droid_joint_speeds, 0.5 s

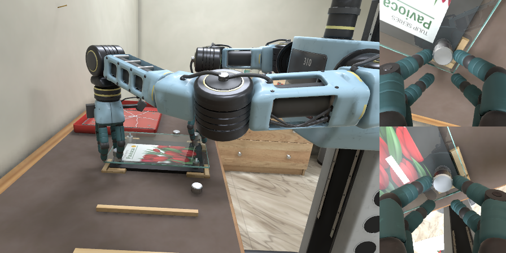R joints 82 38 -83 126 86 -95 -158, 348 -83 817, 0 0 -100, -42 -91 0, 23, tips 19 -20 131, 19 19 132, -19 19 131, -19 -19 131. L joints 80 7 -71 54 -108 98 158, 583 56 817, 0 0 -100, -42 91 0, 23, tips 18 20 131, 19 -19 131, -19 -19 131, -19 20 131. Torso joints 555. Base. Camera 410 653 1118, -3 -94 -35, -100 1 7

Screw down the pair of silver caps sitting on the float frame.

[-0.02, -0.11, 0.02, -0.14, -0.03, -0.03, 1.89, 0.97, 0.000, 0.021, -0.010, 0.000, -0.040, -0.019, 0.000, -0.034, -0.016, 0.000, 0.037, -0.016, 0.07, -0.08, -0.11, -0.07, 0.11, -0.06, -1.89, 0.96, 0.000, -0.020, -0.008, 0.000, 0.035, -0.015, 0.000, 0.035, -0.014, 0.000, -0.035, -0.014, -0.001, 0.000, 0.000, 0.000]
